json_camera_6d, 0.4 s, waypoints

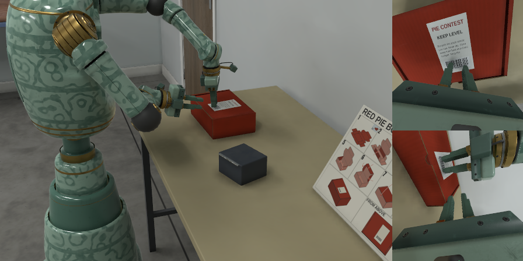R 11 -102 1894, 93 8 37, 21 -91 -35, 18. L 71 -110 1997, 9 89 45, -12 46 -88, 22. Base. Camera 1638, -2 -90 -43
{"right": {"position": [0.011, -0.102, 1.894], "rotation": [-0.307, -0.399, 0.864, 0.214, -0.914, -0.346], "gripper": 0.018}, "left": {"position": [0.071, -0.110, 1.997], "rotation": [0.989, -0.025, -0.145, -0.117, 0.462, -0.879], "gripper": 0.022}, "base": [0.000, 0.000, 0.000]}

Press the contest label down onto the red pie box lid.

{"right": {"position": [0.011, -0.101, 1.895], "rotation": [-0.313, -0.398, 0.863, 0.219, -0.914, -0.342], "gripper": 0.018}, "left": {"position": [0.070, -0.098, 2.002], "rotation": [0.989, -0.019, -0.147, -0.122, 0.458, -0.880], "gripper": 0.022}, "base": [0.000, 0.000, 0.000]}
